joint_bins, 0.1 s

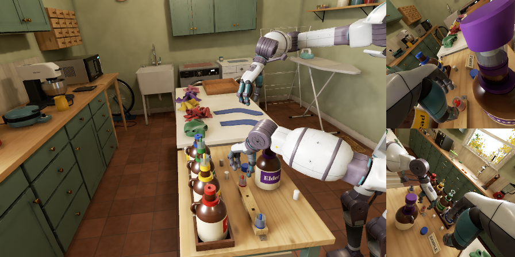R joints 84 63 -76 121 66 -61 30, 620 -200 318, 0 0 -100, 87 50 0, 41, tips 22 27 153, 34 89 155, 9 88 154. L joints 52 26 -49 88 58 -64 -20, 711 13 80, 0 0 -100, -51 86 0, 50, tips 21 -23 153, 34 -93 155, 9 -93 155. Torso joints 553. Camera 925 804 664, -2 -91 -42, -100 6 -8

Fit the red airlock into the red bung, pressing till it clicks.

128 128 128 128 128 128 128 87 128 128 128 128 128 128 128 128 128 128 128 128 128 129 128 126 106 128 128 128 128 128 128 128 128 128 128
